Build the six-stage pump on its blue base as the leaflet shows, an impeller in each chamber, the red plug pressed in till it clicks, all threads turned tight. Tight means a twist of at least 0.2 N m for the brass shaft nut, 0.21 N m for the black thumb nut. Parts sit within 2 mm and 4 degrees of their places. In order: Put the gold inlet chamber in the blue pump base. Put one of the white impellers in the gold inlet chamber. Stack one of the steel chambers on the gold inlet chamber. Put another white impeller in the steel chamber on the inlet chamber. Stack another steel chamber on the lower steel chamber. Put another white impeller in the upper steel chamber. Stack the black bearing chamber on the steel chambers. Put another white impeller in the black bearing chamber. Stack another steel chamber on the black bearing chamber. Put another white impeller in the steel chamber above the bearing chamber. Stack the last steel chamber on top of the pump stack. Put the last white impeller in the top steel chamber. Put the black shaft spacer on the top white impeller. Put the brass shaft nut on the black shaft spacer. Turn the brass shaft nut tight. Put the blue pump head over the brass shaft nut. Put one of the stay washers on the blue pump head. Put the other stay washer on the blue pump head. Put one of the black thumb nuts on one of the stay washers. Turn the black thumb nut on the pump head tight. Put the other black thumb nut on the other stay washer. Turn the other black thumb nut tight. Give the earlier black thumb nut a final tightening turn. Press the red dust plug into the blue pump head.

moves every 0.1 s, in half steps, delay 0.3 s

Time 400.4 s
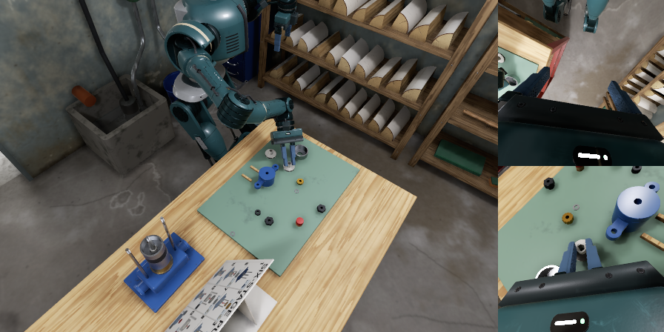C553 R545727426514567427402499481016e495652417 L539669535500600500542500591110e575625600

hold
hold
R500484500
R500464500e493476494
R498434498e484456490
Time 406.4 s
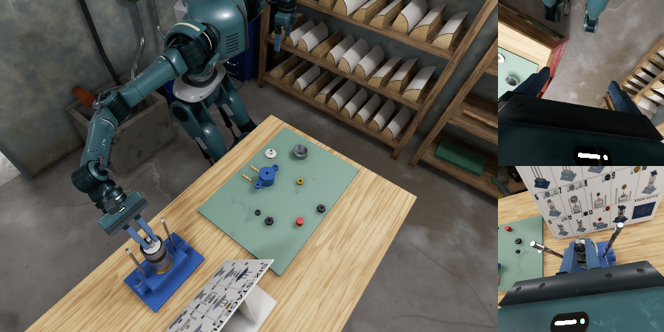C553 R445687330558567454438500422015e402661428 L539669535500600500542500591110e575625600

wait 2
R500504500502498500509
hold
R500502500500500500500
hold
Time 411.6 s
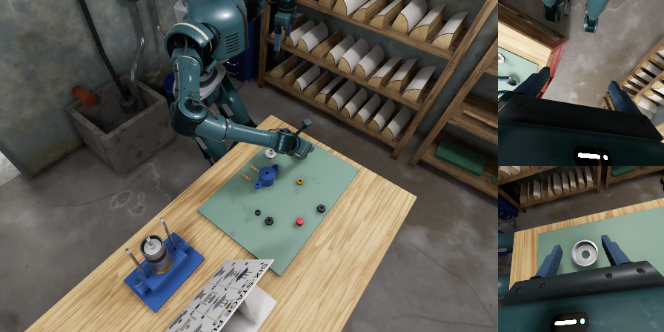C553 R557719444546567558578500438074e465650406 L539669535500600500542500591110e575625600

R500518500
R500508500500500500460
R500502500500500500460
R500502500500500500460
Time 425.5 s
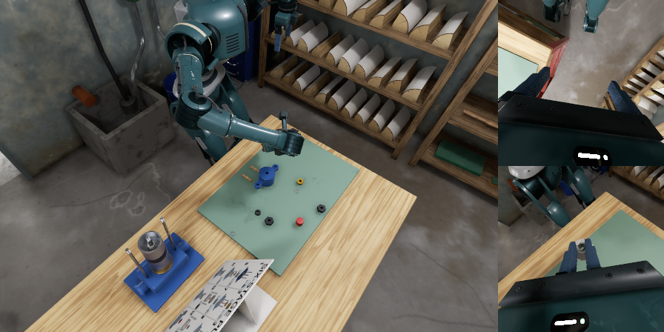C553 R520704438484567572598500522016e455643406 L539669535500600500542500591110e575625600

R437464431500570500500
R437464431500570500500
R438464429502570502500e399554566
R434464426502570502500e415550567
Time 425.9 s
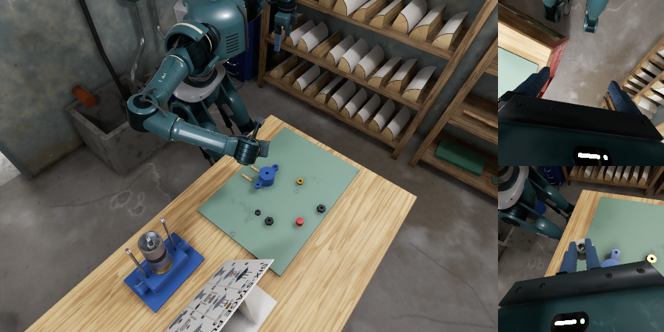C553 R509697426518567572597500476016e429649410 L539669535500600500542500591110e575625600

R434464426500568500500e428542568
R432466426500568500500e438532566
R433464424500570500500e450522561
R429464423500570500500e457514556
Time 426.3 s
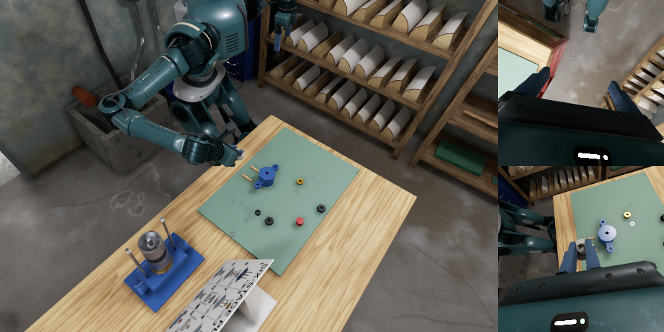C553 R494688408555567551568500426016e403662428 L539669535500600500542500591110e575625600

R429464423500570500500e464508549
R427464422500570500500e470502545
R424464420500570500500e472496541
R420464417500568500500e479490532
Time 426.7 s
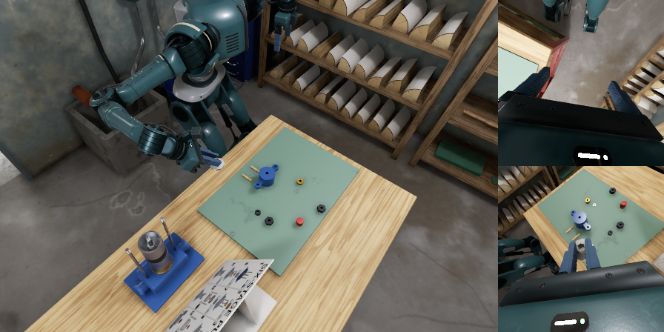C553 R479681392572567517522500403016e393665440 L539669535500600500542500591110e575625600

R415466412500564502500e485484519
R411470404500560502500e493480505
R407476400500552500500e500480492
R407480400500540500500e506476481
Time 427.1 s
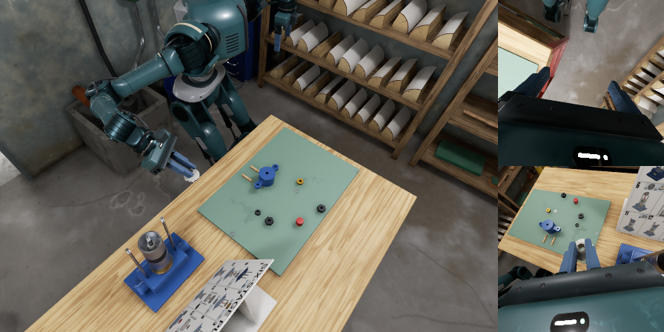C553 R462673374571567479472500404016e389663446 L539668535500600500542500591110e575625600

R417486404498526500500e518480463
R426492410498516502500
R447498435
R468500460
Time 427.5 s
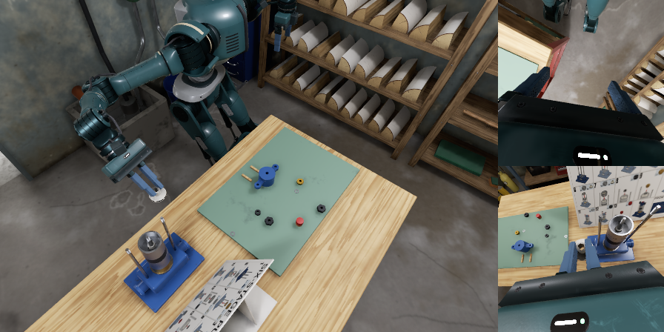C553 R442668353560567457441501419016e390659442 L539669535500600500542500591110e575625600

R486500480
R496502491500500500500
hold
hold
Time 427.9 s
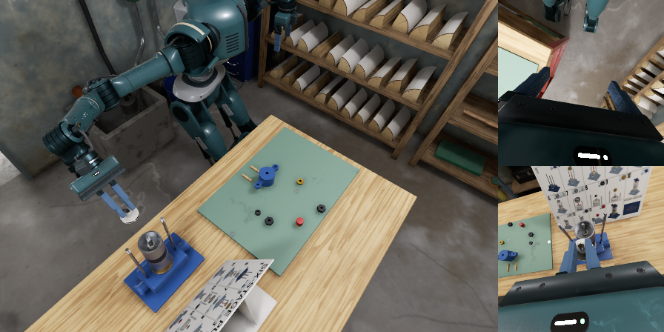C553 R432667342558567454437500422016e393656437 L539669535500600500542500591110e575625600

hold
hold
hold
hold
hold
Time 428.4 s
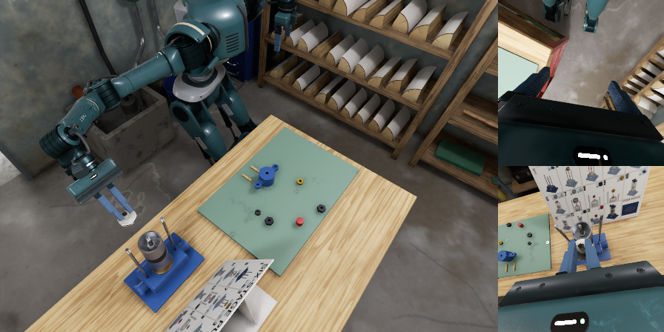C553 R432667341557567454437500422016e394656436 L539669535500600500542500591110e575625600

R512500490
R528500477
R547502461
R557504453
R549508462500502500500
R530512476e521502478
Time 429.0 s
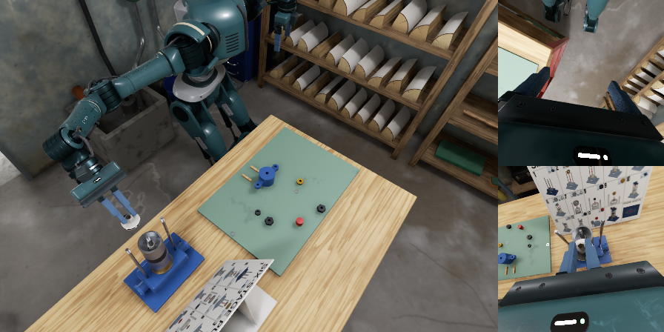C553 R437667336558567454437500422016e397655432 L539668535500600500542500591110e575625600

R511518488
R505522497
R500524500
R500524502
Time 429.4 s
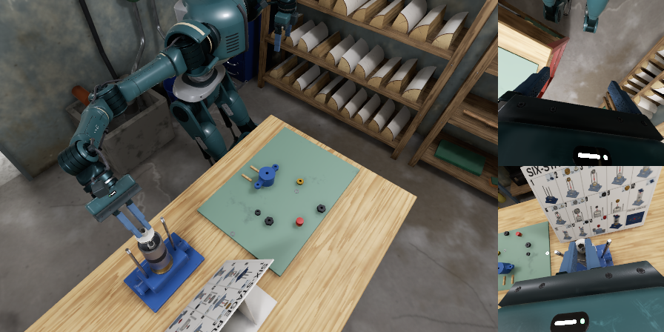C553 R444670330557568453437500423016e402654427 L539669535500600500542500591110e575625600

R500524502
R500524500
R500524500
R500524500
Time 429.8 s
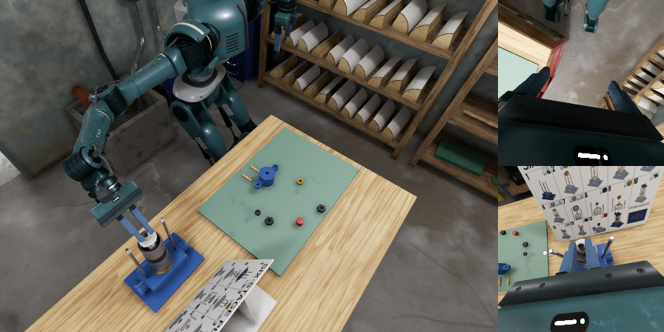C553 R445675330557567453437500423016e401655428 L539668535500600500542500591110e575625600

R500522500
R500516500
R500510500
hold
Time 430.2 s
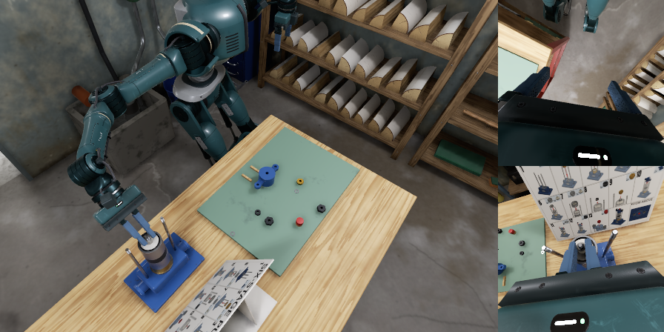C553 R445680330557567453437500423016e401656429 L539668535500600500542500591110e575625600

hold
R498502500500500500509
hold
R500502500
hold
